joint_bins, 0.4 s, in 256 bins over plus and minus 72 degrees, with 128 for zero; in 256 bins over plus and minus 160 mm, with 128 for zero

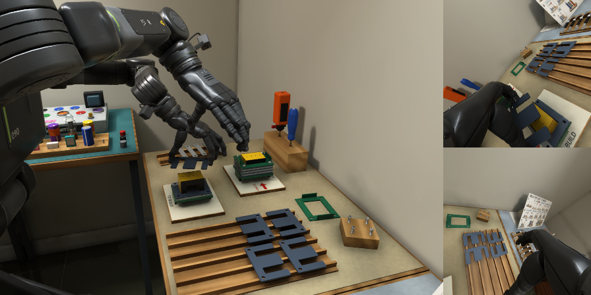R joints 125 30 -107 102 78 -95 105, 522 -158 267, 3 -2 -100, 78 -63 4, 96, tips 15 -25 117, 21 93 126, 4 99 125, -13 117 116, -29 114 95. L joints 84 33 -84 117 42 -80 72, 484 46 115, 8 -2 -100, -97 22 -9, 91, tips 17 25 117, 21 -81 126, 4 -80 126, -13 -117 116, -28 -113 96. Torso joints 256. Base. Camera 455 -765 529, 10 90 -42, 99 -11 0

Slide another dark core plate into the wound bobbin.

128 128 128 128 128 128 128 255 128 128 128 128 128 128 128 128 128 128 128 128 128 128 128 129 132 125 136 125 109 153 202 128 128 128 128 128 128 128 128 128 128 128 128 128 128 128 128 128 128 128
